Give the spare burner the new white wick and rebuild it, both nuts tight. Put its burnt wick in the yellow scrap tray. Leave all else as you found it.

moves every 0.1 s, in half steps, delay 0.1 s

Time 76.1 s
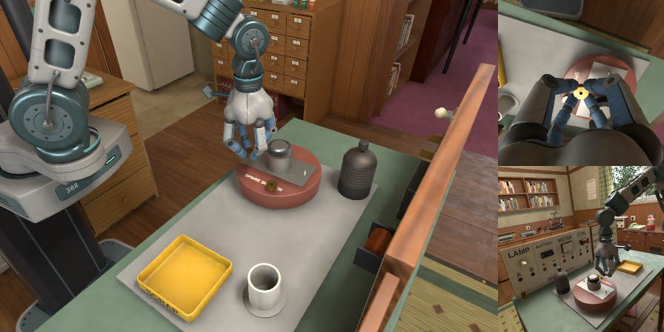C538 R498611404500600500594500534021t500481657i519500657m500520658r480500657e441505386

R497542477500554500500e518512491
R498550487500528500500
R499550494
R500540500
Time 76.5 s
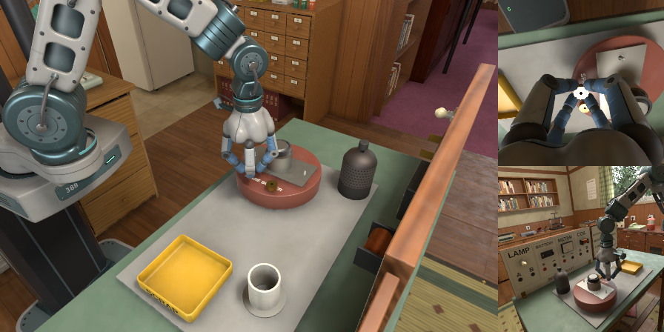C538 R497620399500600500600500501021t500481657i519500657m500520658r480500657e444507384

R500524500
R497510499
hold
hold
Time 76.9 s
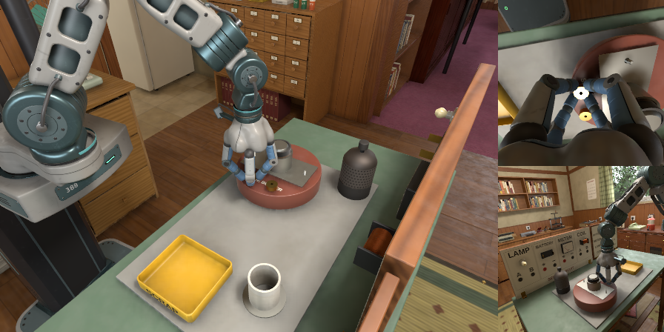C538 R497625400500600500600500501021t500481657i519500657m500520658r480500657e447509385

R500500500t500509496i489500495m500486494r513500494
Rt500503499i496500498m500495498r504500498
R500500500500502500500t500499500i501500500m500501500r499500500
R500496500t500497500i503500500m500503500r497500500
R500484500t500495500i505500500m500505500r495500500
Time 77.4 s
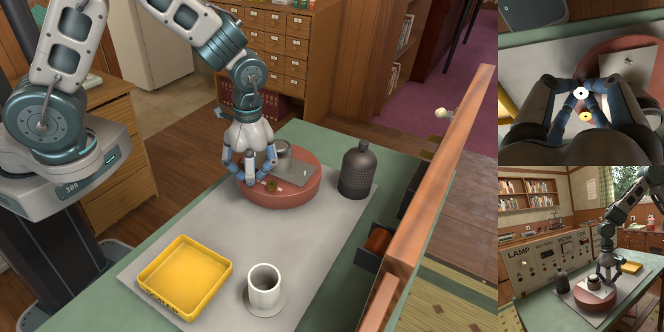C538 R497625400500600500600500500023t500480658i521500657m500522658r478500657e447509385

R500466500t500489500i510500500m500510499r490500500
R500442500500498500500t500492500i508500500m500507499r493500500
R504422503500492500500
R511418508500472500500m500501500
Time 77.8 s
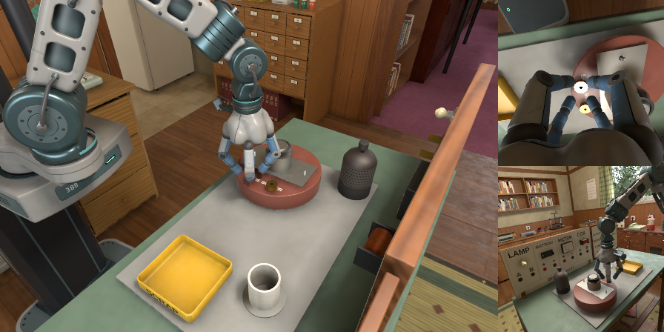C538 R497618400500600500600500501040t500470658i529500657m500530657r470500657e443507384

R520430513498448501500t500494500i506500500m500506500r494500500
R530462519498422501500t500482500i518500500m500518500r482500500
R535492525499402503500t500477500i523500500m500523500r477500500
R538506528501394502500i518500500
